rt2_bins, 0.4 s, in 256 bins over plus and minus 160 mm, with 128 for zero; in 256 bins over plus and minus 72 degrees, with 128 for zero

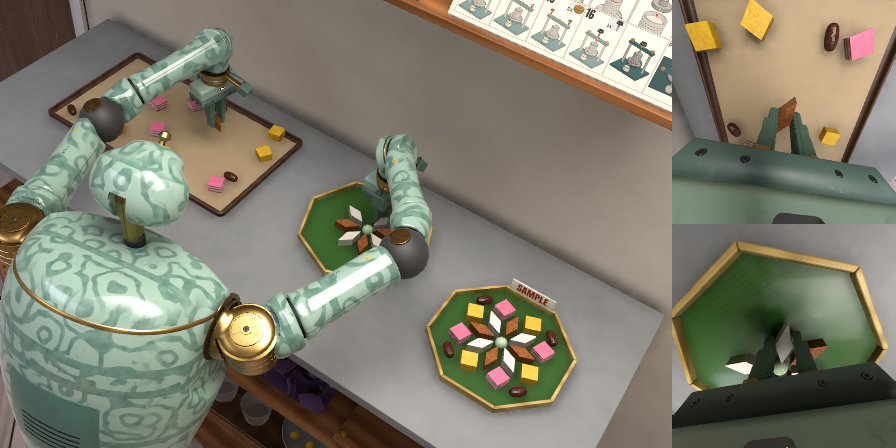R 664 -297 26, -1 0 -100, -21 -98 0, 25. L 710 165 92, 0 1 -100, -94 35 0, 18. Base. Camera -539 -624 1377, 63 23 -74, 42 -90 8

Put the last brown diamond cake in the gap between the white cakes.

0 127 132 163 128 128 130 197 128 128 128 128 128 128 218 128 128 128
